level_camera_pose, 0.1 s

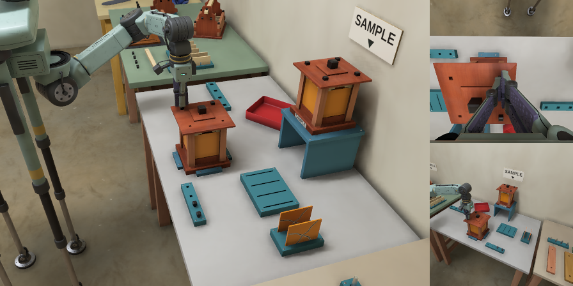R -98 656 1122, 0 100 0, -30 0 95, 0. Base. Camera 859, 1 59 81, 100 -2 0
R476664530500600500470500595000 B500500500

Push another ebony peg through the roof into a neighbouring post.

R476665530500600500470500595000
